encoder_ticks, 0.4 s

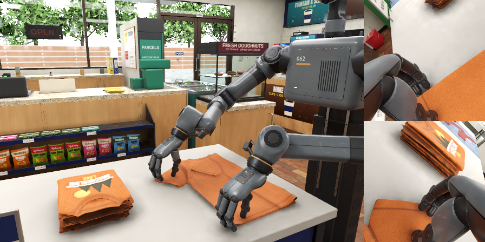R joints 34 38 -47 87 21 -61 54, 660 -174 817, 0 1 -100, 100 -4 0, 34, tips 17 21 123, 26 72 125, 6 72 124, -15 72 121. L joints 33 39 -51 95 22 -65 55, 619 133 817, -4 0 -100, -100 5 4, 38, tips 17 -19 123, 26 -74 125, 6 -74 125, -15 -74 121. Torso joints 664. Base. Camera 1032 564 1221, -49 -84 -24, -86 51 0
2433,2476,1514,3042,2291,1354,2661,34,17,21,123,26,72,125,6,72,124,-15,72,121,2422,2490,1469,3135,2297,1314,2674,38,17,-19,123,26,-74,125,6,-74,125,-15,-74,121,664,0,0,2048

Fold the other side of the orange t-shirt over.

2427,2478,1514,3050,2288,1351,2663,0,19,48,116,25,56,121,6,64,122,-14,66,121,2417,2492,1469,3142,2296,1310,2675,5,19,-44,118,25,-59,122,6,-66,123,-14,-68,121,664,0,0,2048
